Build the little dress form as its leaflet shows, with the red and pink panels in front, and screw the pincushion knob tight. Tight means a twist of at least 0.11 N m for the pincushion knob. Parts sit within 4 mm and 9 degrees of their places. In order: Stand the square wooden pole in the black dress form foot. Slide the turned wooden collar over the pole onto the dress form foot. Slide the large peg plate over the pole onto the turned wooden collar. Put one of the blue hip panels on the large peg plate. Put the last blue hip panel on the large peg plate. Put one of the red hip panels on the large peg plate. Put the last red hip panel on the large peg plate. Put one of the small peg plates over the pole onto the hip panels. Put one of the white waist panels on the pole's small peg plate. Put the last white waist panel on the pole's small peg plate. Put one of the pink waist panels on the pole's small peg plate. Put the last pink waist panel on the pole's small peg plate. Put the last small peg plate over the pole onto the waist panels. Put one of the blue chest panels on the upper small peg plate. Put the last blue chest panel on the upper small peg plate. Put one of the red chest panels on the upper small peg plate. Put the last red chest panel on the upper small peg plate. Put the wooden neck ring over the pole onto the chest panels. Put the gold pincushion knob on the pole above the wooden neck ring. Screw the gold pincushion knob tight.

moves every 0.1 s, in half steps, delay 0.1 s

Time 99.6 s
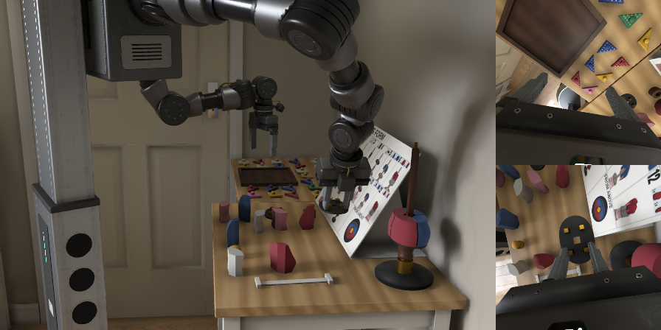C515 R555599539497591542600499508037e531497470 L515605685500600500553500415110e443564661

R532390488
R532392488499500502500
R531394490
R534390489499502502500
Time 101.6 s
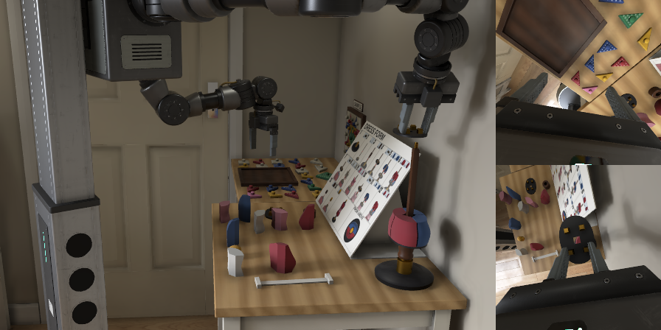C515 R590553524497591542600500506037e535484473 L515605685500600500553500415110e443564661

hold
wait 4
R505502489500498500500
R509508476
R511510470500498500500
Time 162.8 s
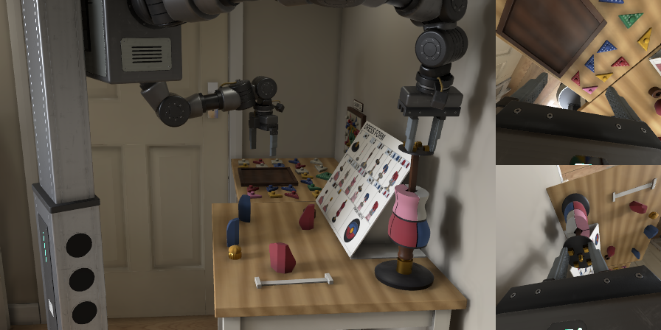C515 R592562518498597524400500494037e539478478 L515605685500600500553500415110e443565661

R499558502
R500574500500502500500
R500576500
R498566499
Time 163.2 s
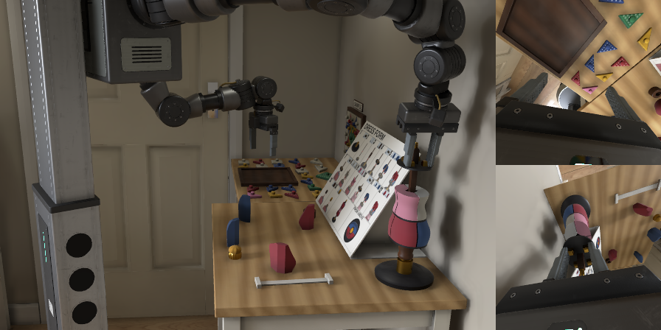C515 R592572518498597524400499494037e540482480 L515605685500600500553500415110e443565661

R498544499
R498528499
R499516502
R499512502
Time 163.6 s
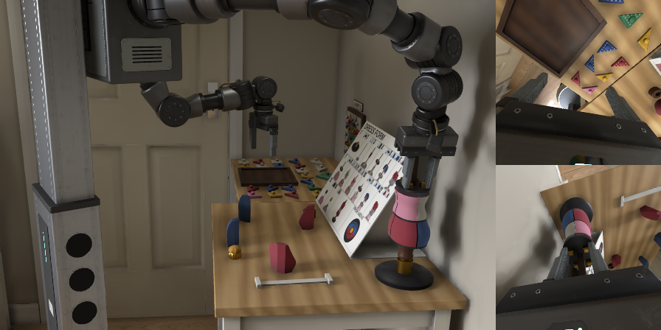C515 R592582518498597524400500494037e541486481 L515605685500600500553500415110e443565661

R500508500
hold
hold
R500500500500500500514
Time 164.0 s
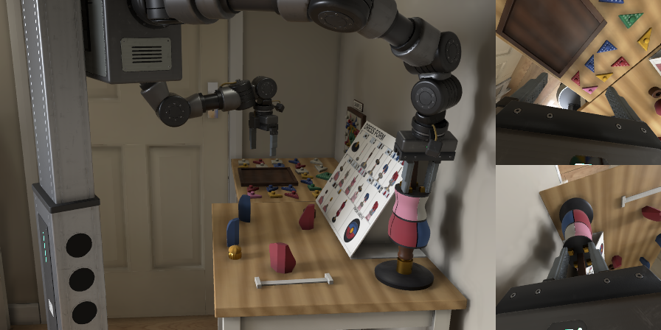C515 R592584518498597524400500494037e542487482 L515605685500600500553500415110e443565661

R500500500500500500510
hold
hold
hold
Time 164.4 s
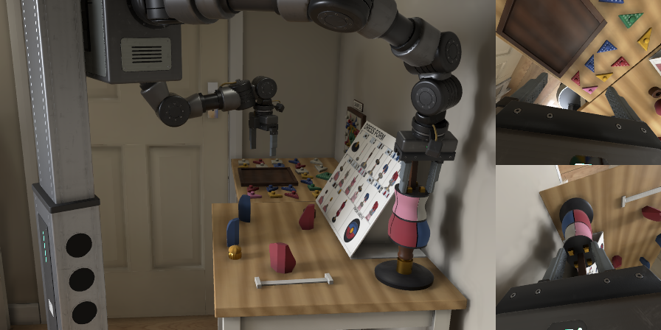C515 R592584518498597524400500494047e542487482 L515605685500600500553500415110e443565661

hold
R499482497500500500504
R495466491
R475460487498500499500
R448470483
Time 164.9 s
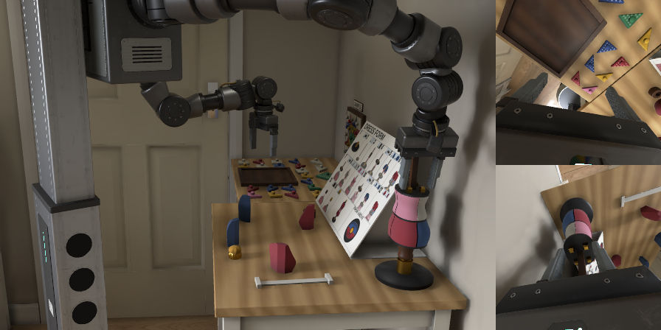C515 R592580517499597524400500494051e539485478 L516605685500600500553500415110e443565661

R421498486496500500500
R402526493496500500500
R397542508495500502500
R400544527495500502500
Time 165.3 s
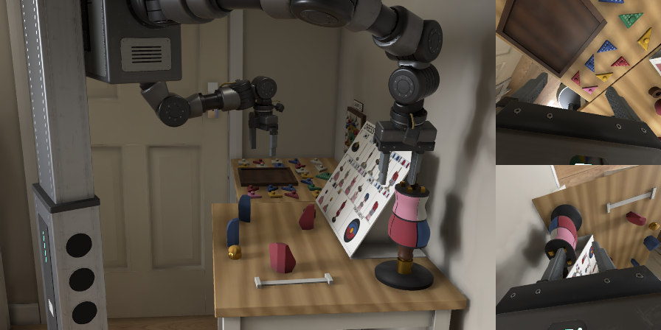C515 R578580515499598521400500494051e532486470 L515605685500600500553500415110e443565661

R411538554494500499500
R421534572494500499500
R430530587496500500500
R434530591496500500500
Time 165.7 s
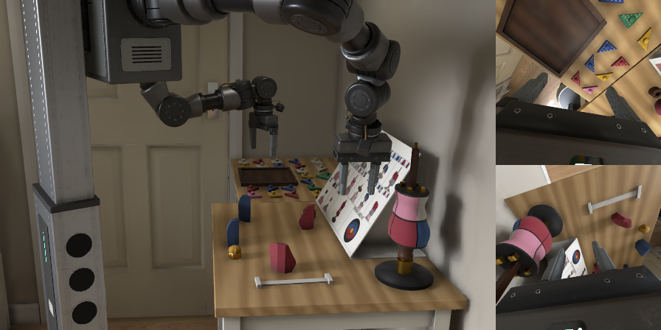C515 R560588524499599517400500495051e531489468 L515605685500600500553500415110e443565661

R436530592496498500500e557510572
R438530593496498500500e560514585
R438528593496500500500e560518595
R436528592496500500500e555526606
